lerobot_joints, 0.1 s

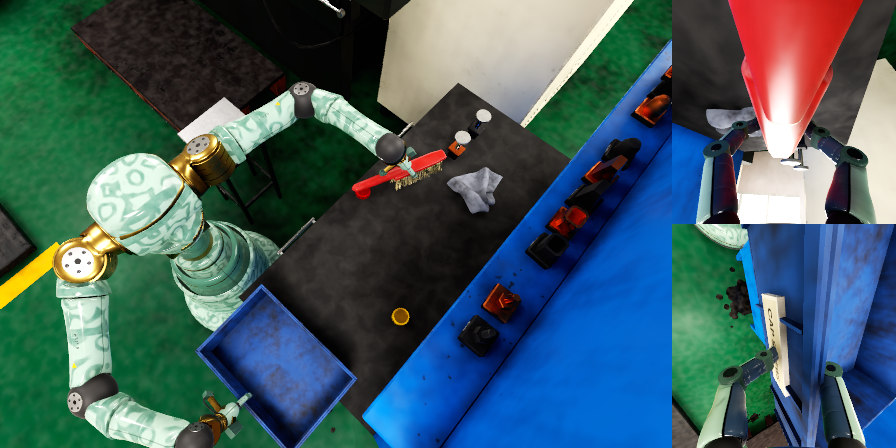R joints 76 43 -58 80 96 -88 -57, 482 -146 888, -1 49 -87, 0 87 49, 0, tips 0 -5 94, 0 4 95. L joints 118 86 -108 84 64 -81 -23, 383 549 921, 19 46 -87, -92 39 0, 29, tips 0 19 95, 0 -21 96. Torso joints 286. Camera 582 44 1822, -24 26 -94, 73 68 0
{"right_j1.pos": 76.5, "right_j2.pos": 42.8, "right_j3.pos": -58.0, "right_j4.pos": 80.4, "right_j5.pos": 96.4, "right_j6.pos": -88.4, "right_j7.pos": -56.5, "right_grip.pos": 0, "right_thumb_x.pos": 0.0, "right_thumb_y.pos": -5.2, "right_thumb_z.pos": 94.1, "right_index_x.pos": 0.0, "right_index_y.pos": 3.6, "right_index_z.pos": 95.1, "left_j1.pos": 118.1, "left_j2.pos": 85.7, "left_j3.pos": -107.8, "left_j4.pos": 84.5, "left_j5.pos": 64.0, "left_j6.pos": -80.9, "left_j7.pos": -22.6, "left_grip.pos": 35, "left_thumb_x.pos": 0.0, "left_thumb_y.pos": 19.3, "left_thumb_z.pos": 95.4, "left_index_x.pos": 0.0, "left_index_y.pos": -20.6, "left_index_z.pos": 96.3, "t1.pos": 286.3}

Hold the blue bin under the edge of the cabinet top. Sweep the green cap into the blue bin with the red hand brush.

{"right_j1.pos": 77.8, "right_j2.pos": 43.0, "right_j3.pos": -57.0, "right_j4.pos": 69.3, "right_j5.pos": 97.0, "right_j6.pos": -91.7, "right_j7.pos": -67.0, "right_grip.pos": 0, "right_thumb_x.pos": 0.0, "right_thumb_y.pos": 23.9, "right_thumb_z.pos": 66.6, "right_index_x.pos": 0.0, "right_index_y.pos": -30.4, "right_index_z.pos": 47.1, "left_j1.pos": 119.0, "left_j2.pos": 93.5, "left_j3.pos": -105.3, "left_j4.pos": 82.9, "left_j5.pos": 65.3, "left_j6.pos": -76.8, "left_j7.pos": -39.3, "left_grip.pos": 18, "left_thumb_x.pos": 0.0, "left_thumb_y.pos": -12.7, "left_thumb_z.pos": 76.4, "left_index_x.pos": 0.0, "left_index_y.pos": 22.3, "left_index_z.pos": 61.3, "t1.pos": 286.4}
